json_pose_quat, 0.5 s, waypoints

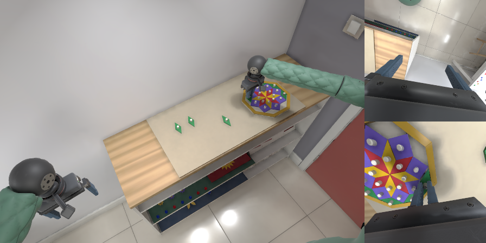R 775 -503 63, 0 0 -100, 5 100 0, 11. L 626 396 324, 0 0 -100, 0 100 0, 110. Base. Camera 264 186 990, 51 -26 -82, -55 -83 -8
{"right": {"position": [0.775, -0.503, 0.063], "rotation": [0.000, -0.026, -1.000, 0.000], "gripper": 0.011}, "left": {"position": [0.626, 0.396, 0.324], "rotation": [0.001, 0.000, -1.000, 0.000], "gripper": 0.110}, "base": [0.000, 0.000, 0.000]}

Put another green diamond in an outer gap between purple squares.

{"right": {"position": [0.776, -0.503, 0.050], "rotation": [-0.009, -0.025, -0.999, -0.022], "gripper": 0.000}, "left": {"position": [0.626, 0.395, 0.324]}}
